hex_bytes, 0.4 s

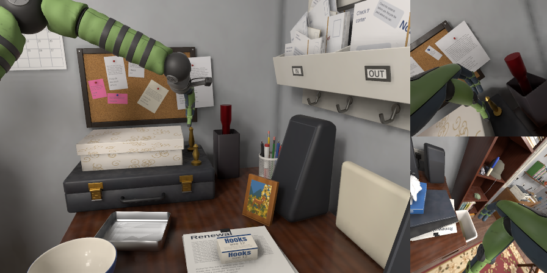R -271 98 35, 0 100 0, 81 0 -58, 118, tips 15 -28 141, 23 110 144, 6 110 144. L -58 175 954, 1 93 36, -1 36 -93, 47, tips 15 -10 146, 23 -72 144, 6 -72 144. Camera 409, -1 25 97, 100 2 0

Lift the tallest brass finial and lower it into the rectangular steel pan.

7FF8008008008008010008008008008008008008008008008046F0A0480080080199B800800800800800800800800800
